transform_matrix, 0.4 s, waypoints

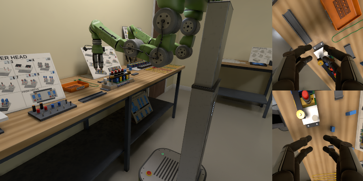R 561 -195 173, 0 0 -100, 98 -18 0, 30, tips 18 -23 146, 18 23 146, -18 23 146, -18 -23 147. L 558 207 174, 0 0 -100, 83 -56 0, 30, tips 18 23 147, 18 -23 146, -18 -23 147, -18 23 147. Base. Camera -240 965 397, 50 -80 -34, -84 -55 4
right matrix: 0.180 0.984 -0.003 0.561 0.984 -0.180 0.001 -0.195 0.000 -0.003 -1.000 0.173; gripper: 0.030; thumb: 0.018 -0.023 0.146; index: 0.018 0.023 0.146; middle: -0.018 0.023 0.146; ring: -0.018 -0.023 0.147
left matrix: 0.563 0.826 -0.002 0.558 0.826 -0.563 -0.004 0.207 -0.004 0.001 -1.000 0.174; gripper: 0.030; thumb: 0.018 0.023 0.147; index: 0.018 -0.023 0.146; middle: -0.018 -0.023 0.147; ring: -0.018 0.023 0.147
base: 0.000 0.000 0.000

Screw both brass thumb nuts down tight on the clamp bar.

done
